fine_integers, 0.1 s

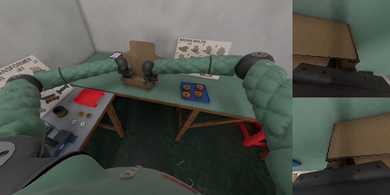R 780 107 22, 41 -12 -90, 6 99 -11, 22. L 800 341 25, 45 8 -89, 8 99 12, 22. Base. Camera 135 20 551, 65 15 -74, 22 -98 0
77988,10728,2158,478,27078,-1633,2203,80022,34053,2492,1434,26731,1414,2241,0,0,0

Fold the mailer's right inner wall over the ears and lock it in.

78269,10567,1478,461,26700,-1800,2259,80105,34219,1996,1445,26608,1391,2227,-2,4,0
